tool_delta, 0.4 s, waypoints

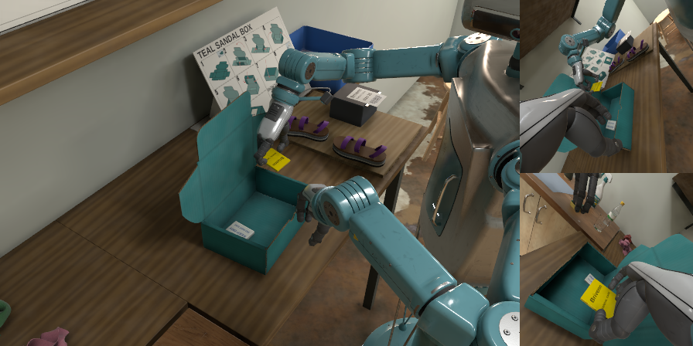R 24 706 937, -3 100 3, -62 1 -79, 28, tips 17 18 107, 16 77 108, 6 45 64. L 93 681 680, -19 98 11, 17 14 -97, 40, tips 15 -19 125, 21 -74 126, 4 -74 125. Base. Camera 853, 0 62 78, 100 1 0

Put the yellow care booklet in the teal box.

R498562541499500498485t500504499i501494498m500500500 L500500500500499501499t500499499i500500499m500500500 B500501500
